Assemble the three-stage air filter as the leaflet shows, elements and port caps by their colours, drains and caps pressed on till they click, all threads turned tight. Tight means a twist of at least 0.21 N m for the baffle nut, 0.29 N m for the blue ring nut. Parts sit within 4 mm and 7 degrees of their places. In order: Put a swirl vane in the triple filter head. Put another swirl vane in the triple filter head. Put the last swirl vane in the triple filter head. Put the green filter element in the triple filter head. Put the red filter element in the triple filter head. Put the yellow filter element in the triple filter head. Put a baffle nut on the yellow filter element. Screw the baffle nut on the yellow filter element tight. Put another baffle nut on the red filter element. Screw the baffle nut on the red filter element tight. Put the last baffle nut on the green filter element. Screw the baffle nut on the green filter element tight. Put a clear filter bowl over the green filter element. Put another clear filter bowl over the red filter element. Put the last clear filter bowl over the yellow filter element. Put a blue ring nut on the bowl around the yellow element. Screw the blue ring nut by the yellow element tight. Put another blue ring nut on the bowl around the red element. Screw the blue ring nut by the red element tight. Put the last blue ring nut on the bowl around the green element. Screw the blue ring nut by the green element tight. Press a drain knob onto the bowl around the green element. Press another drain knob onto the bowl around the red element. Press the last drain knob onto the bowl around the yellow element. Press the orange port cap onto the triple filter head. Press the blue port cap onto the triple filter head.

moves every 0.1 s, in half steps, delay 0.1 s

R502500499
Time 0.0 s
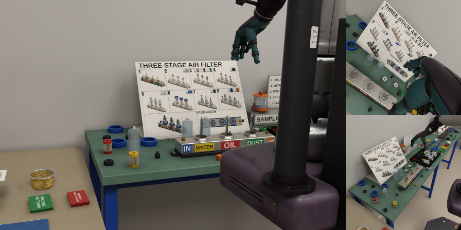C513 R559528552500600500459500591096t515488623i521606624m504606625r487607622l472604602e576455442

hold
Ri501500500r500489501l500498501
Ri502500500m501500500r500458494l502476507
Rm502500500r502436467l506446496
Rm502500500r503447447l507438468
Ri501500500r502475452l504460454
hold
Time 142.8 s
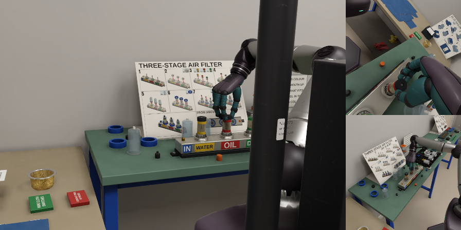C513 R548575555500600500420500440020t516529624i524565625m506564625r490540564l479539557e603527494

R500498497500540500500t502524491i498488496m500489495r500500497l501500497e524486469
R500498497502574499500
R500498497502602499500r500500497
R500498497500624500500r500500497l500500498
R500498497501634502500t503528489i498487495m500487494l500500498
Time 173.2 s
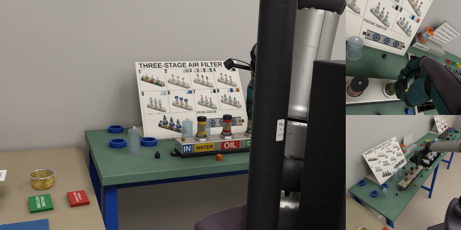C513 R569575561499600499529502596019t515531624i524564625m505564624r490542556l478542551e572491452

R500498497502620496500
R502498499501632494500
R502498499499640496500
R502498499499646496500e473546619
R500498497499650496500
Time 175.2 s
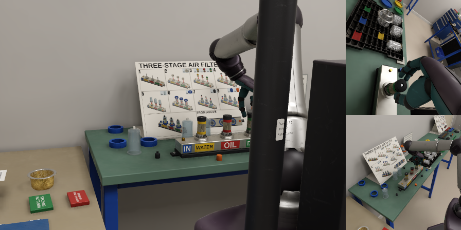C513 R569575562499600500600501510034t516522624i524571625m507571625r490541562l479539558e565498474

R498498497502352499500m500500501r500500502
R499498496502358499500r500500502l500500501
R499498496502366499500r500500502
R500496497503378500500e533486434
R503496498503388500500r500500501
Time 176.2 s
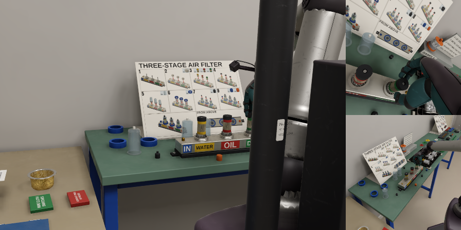C513 R569576561502600498478502598033t516523624i524571625m507571626r490541566l479539560e586494453

R504490502504362505500
R504490502502356506500
R504492502502354506500
R503496500501352504500
R504500499500352503500
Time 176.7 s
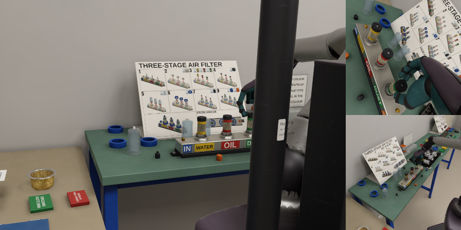C513 R569575562501600500407501537033t516523624i524571625m507571626r490541566l479539560e614515469

R502502499498356501500t499504500i500496500m500494499
R502500499497374502500m500495499
R500500497497400502500t500504500m500495500e460568602
R500500497496436501500t500504500i500496500m500496500
R499500496497466500500i500496500m500496500
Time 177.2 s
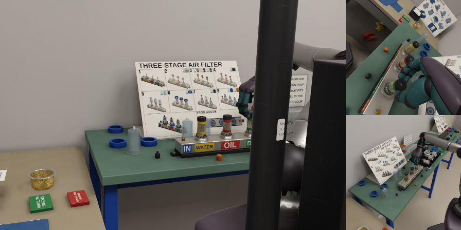C513 R569575562500600501409500459024t515527624i524567625m507566625r490541566l479539560e611531491

Rt500501500m500501500
Rt500506499m500497499
Rt502521493i498492497m499490496r500500498l500501498
Rt503528490i498489496m499486494r500500497l501500497
R500498497500504500500i498489496
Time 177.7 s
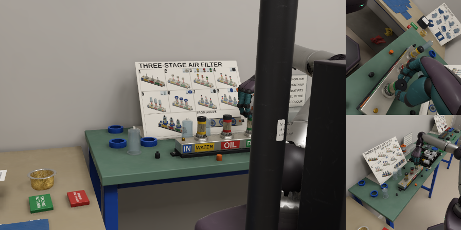C513 R569575562500600500412500453020t515529624i524564625m506564625r490541564l479539558e609532493

R500498497500522500500i498488496m500486494r500500497l501501497
R500498497500548500500r500500497l501500497
R500498497500584500500
R500498497500616500500t503528489i498487496r500500497l500500498
R499498496501636502500t503531487i498485495m499484493l500500498
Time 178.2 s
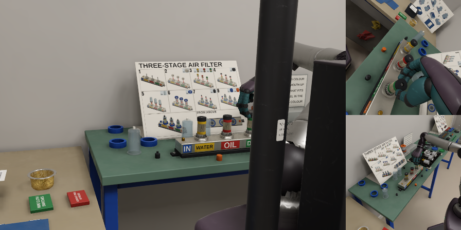C513 R569575562501600500401501489020t515530624i524564625m506564625r491540560l479539554e614526483

R499498496501646502500t504534484i498483494m499482492r499501497e495392360
R499498496501650502500t505536484m499481492l500501498
R499498496503650500500i497483494
R499500496503650500500r500501499
R499502496503646500500
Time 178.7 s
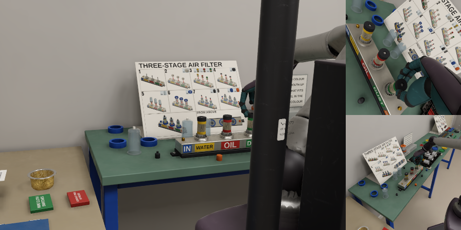C513 R569575561501600498438502578019t514530624i524563625m506564625r490541557l479540552e604503458

R500500497503634500500t506536483m499481491r500501499l500501499
R502500496503622500500
R502498496503612500500
R502498496503606500500
R500498497503608498500e437494513
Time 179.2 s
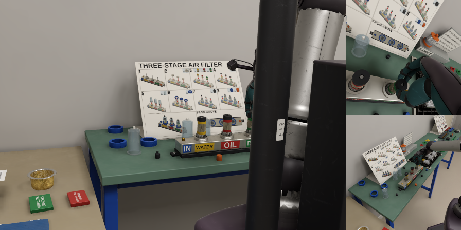C513 R569575561499600499517502598019t513530624i524564625m507564625r490542556l478541551e573491452

R500498497502614496500
R500498497502624496500
R502498499502634496500
R502498499500642497500t507535484r500501500
R502498499500648497500
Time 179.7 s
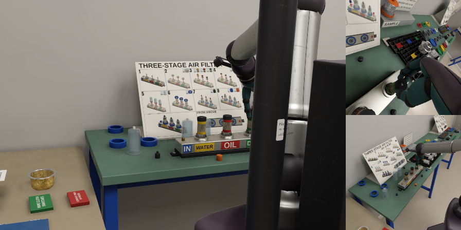C513 R569575561499600500585501552019t514530624i524564625m507564625r490542556l478541551e566493463

R500498497500650497500e471558626
R500498497498652497500
R500498497498646497500
R500498497498626497500
R500498497499598498500t504526490i498488496m499486494
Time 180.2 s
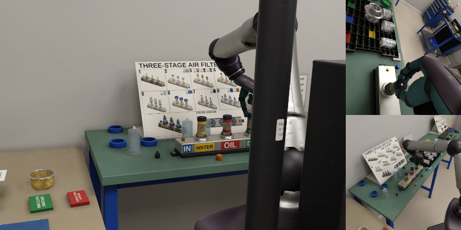C513 R569575562500600501590501457019t515530624i524564625m507564625r490543556l478541551e561505486

Rt501508498i499496499m500496499
Rt500499500i500501500m500501500
R500498497498504501500t500497500i500504500m500503500
R500500497498488501500t500495500i500506500m500505500
R500500497500466500500t500494500i500508500m500507500r500498504l501498503
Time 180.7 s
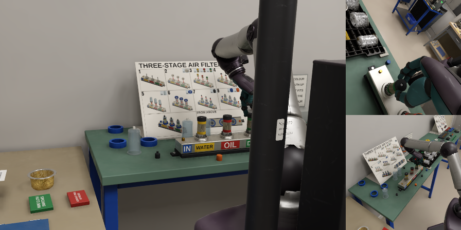C513 R569575562500600500578500438026t515526624i524567625m507567625r490543556l478541551e560509491

R500498497500442500500i499504500m500505500r500499504l500498505e508470461
R499498498500408500500t500498500m499502500r500498507l500499504
R500498497500382500500l500499502
R500496497502364499500t500501500r500499505l500500502
R499496496502356499500r500500502
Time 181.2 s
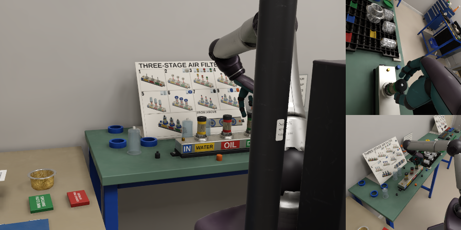C513 R569575562499600500600501494035t515522624i523571625m506571625r490540564l478539556e563500478

R499496496502352499500r500500502e533446379
R499498496502354499500l501500502
R500498497502362499500
R500498497502370499500
R500498497503382500500l500500502
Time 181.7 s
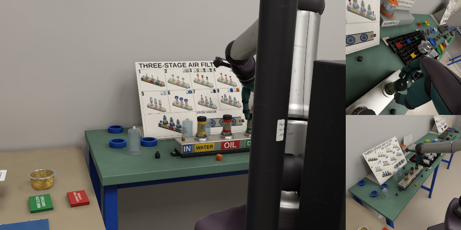C513 R569576561500600498561502579034t515522624i523571625m506571625r490540566l479539558e568491457

R503496498503390500500
R504496499504398502500e557502476
R506496501504400502500
R507496502504396502500
R504494502504384502500e648548522
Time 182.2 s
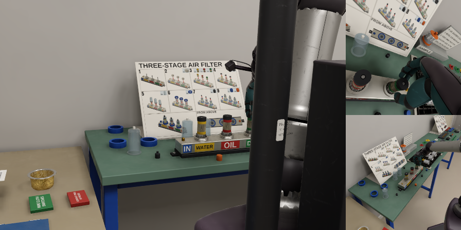C513 R569576561501600498492502600034t515522624i523571625m506571625r490540566l479539560e580492452

R504492502502372503500
R504490502504362505500
R506490501502356506500
R506494501502354506500
R506496501501352504500
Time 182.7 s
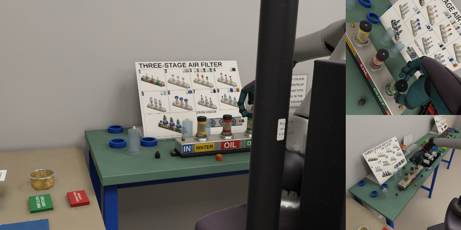C513 R569575561502600500415501553034t515522624i523571625m506571625r490540566l479539560e610510464

R503500500500352503500
R502502499497356502500t500505500i500496500m500495500
R500502497497376502500
R500502497496402501500m500495500
R500500497497438500500t500504500i500496500m500495500
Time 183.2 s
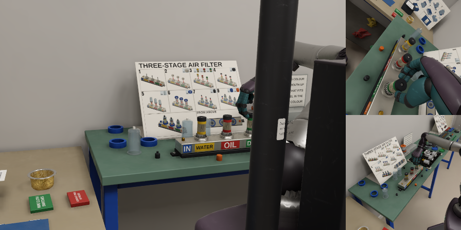C513 R569575562500600501406500466025t515527624i523568625m506566625r490540566l479539560e611529488

R500498497497468500500t500504500m500495500
Rt500499500i500496500m501500500
Rt500508498i500498499m500496498l500500499
Rt502522492i499491497m500489495r500500498l500500497
Rt504535485i498485495m499482492r500500497l501500497
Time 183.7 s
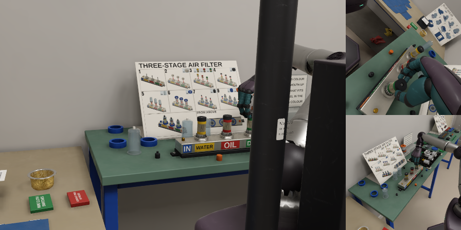C513 R569575562500600500412500453021t515529624i524565625m506565625r490540565l478539559e609531492

R499498496500506500500t504536483i498483494m499481491
R499498496500526500500t503532487i498484495m499482492r500500497l501501498e518494478
R499498496500554500500t503530488i498486495m500484493r500500497l501500498
R499498496502590499500t504532486i497485495m500483492l500500498
R499498496502620499500t504529489i497487496m500485494r500500497l500500498
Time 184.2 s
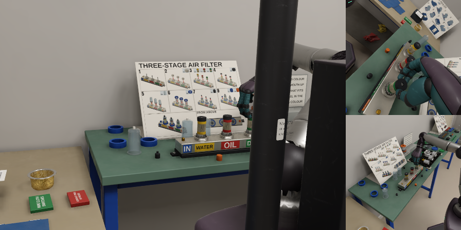C513 R569575562500600500403500475019t514530624i524564625m506564625r490540561l479540555e612528486

R499498496501642502500t505532486i497486495m499483492l500500498
R499498496501650502500t506536483i497483494m499481491r500501497l500501498
R499498496501654502500l500501498
R499500496501654502500l500501498
R499500496503648500500r499501498
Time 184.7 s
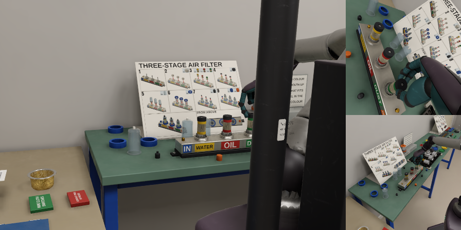C513 R569575561501600498427502568018t515530624i524564625m505563625r491541558l479541552e606506461

R499502496503642500500
R500500497503628500500
R500498497504618499500
R500498497503608500500r500502499l500501500e391472486
R500498497503604500500
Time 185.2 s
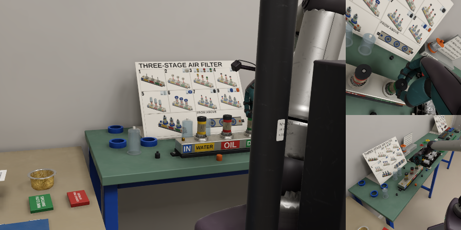C513 R569575561500600498505502600018t515530624i524564625m505563625r490542556l478541551e576491452

R500498497503600500500
R500498497503594498500
R500498497502584496500
R500498497502568496500
R502498499500554497500
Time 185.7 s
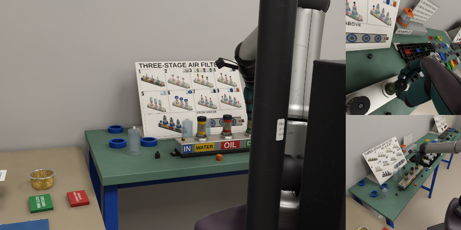C513 R569575561499600500562501579018t515531624i524564625m505563625r490543556l478542551e567491456

R502498499502544499500
R502498499500540500500t505531486i497484494m501484492
R502498499500540500500t505534484i497482493m501482491
R500498497500540500500t505535484
R500498497500540500500e499512531
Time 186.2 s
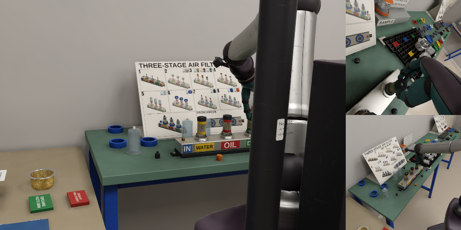C513 R569575561500600500582500558019t514530624i525564625m508564625r490543556l478542551e565492462

R500498497500538500500t507535484
R500498497500538500500
R500498497500538500500
R500498497500540500500
R500498497500540500500t509535484m497480491
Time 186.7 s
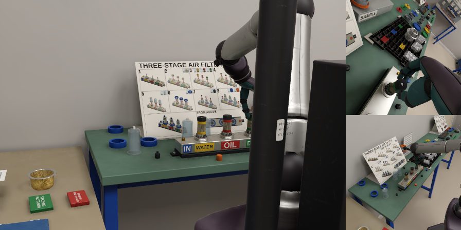C513 R569575561500600500594500534019t513530623i525564625m509565625r490543556l478542551e564495468

R500498497500538500500
R500498497500536500500t511535484
R500498497500530500500
R500498497500522500500
R500498497500518500500
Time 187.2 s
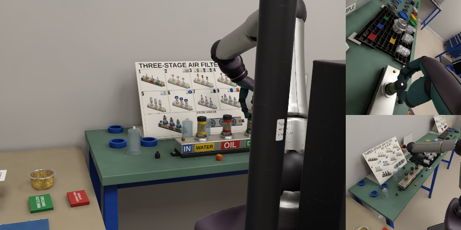C513 R569575562500600500599500513019t512531623i525563625m508565625r490543556l478542551e563497473

R500498497498516501500t512535483
R500498497498514501500
R500498497500514500500
R500498497500514500500
R500498497500514500500t513535483m497479490
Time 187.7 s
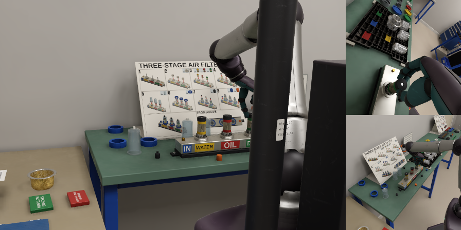C513 R569575562500600500600500503019t513531623i525564625m508565625r490543556l478542551e562498475

R502498496500514500500
R502498496500514500500
R502498499500514500500
R502498499500514500500
R500498497500500500500
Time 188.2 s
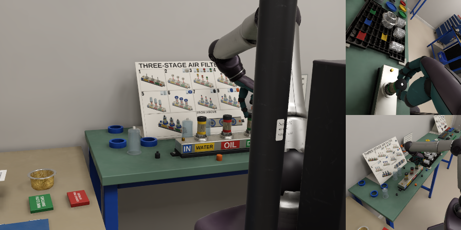C513 R569575562500600500600500495018t514530623i525563625m506564625r490543556l478542551e561499477

Rt513536483i495482493
hold
hold
hold
R500498497500498500500t511532487i498483494m499483492
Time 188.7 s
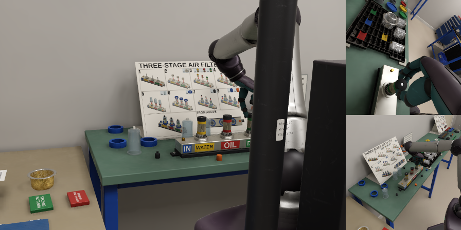C513 R569575562500600500600500498019t515530624i523564625m506564625r490543556l478542551e561499477

R500498497500496500500t505516495i499492498m500492497
R500498497500496500500t499500500i500501500m500501500
Rt499498500i499503500m501503500
Rt500496500i499505500m500504500
Rt500491500i499508500m500507500r500499502l500499501
